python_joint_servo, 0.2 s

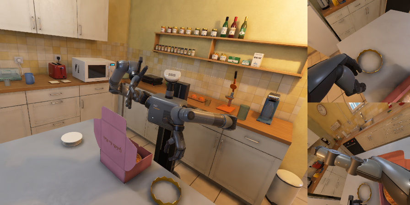R joints 103 46 -48 73 -85 67 -81, 569 112 437, -1 92 -39, 93 -14 -34, 96, tips 122 5 51, 29 107 123, 6 153 101, -21 137 105. L joints 80 91 -59 106 -92 96 -68, 522 269 144, 12 -39 -91, -29 -89 35, 33, tips 17 -22 124, 26 -71 125, 6 -72 125, -15 -72 121. Torso joints 521. Base. Camera 1199 519 677, -82 -46 -34, -53 84 13
right.servo_j([1.793, 0.807, -0.837, 1.278, -1.487, 1.169, -1.413])
right.gripper.move(0.096)
right.move_thumb(0.122, 0.005, 0.051)
right.move_index(0.029, 0.107, 0.123)
right.move_middle(0.006, 0.153, 0.101)
right.move_ring(-0.021, 0.137, 0.105)
left.servo_j([1.394, 1.584, -1.031, 1.842, -1.608, 1.672, -1.194])
left.gripper.move(0.033)
left.move_thumb(0.017, -0.022, 0.124)
left.move_index(0.026, -0.071, 0.125)
left.move_middle(0.006, -0.072, 0.125)
left.move_ring(-0.015, -0.072, 0.121)
torso.move(0.521)
base.move(0.000, 0.000, 0.000)

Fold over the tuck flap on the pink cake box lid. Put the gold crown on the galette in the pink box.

right.servo_j([1.713, 0.828, -0.790, 1.278, -1.510, 1.005, -1.482])
right.move_thumb(0.122, 0.006, 0.051)
right.move_index(0.028, 0.103, 0.124)
right.move_ring(-0.021, 0.138, 0.104)
left.servo_j([1.382, 1.575, -1.041, 1.851, -1.672, 1.636, -1.331])
left.gripper.move(0.034)
